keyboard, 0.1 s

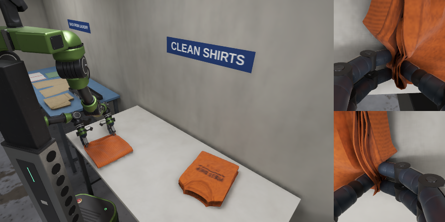R -467 999 1374, 7 100 -7, -64 9 76, 1, tips 0 -23 143, 12 -4 144, -12 -5 143. L -637 998 1220, 6 100 -6, 64 -9 -76, 4, tips 0 18 142, 12 -5 146, -12 -2 145. Base. Camera 1017, 0 50 87, 100 1 0

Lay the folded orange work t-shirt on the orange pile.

R> r9 w1 x1 thumb 0 1 0 L> r9 x4
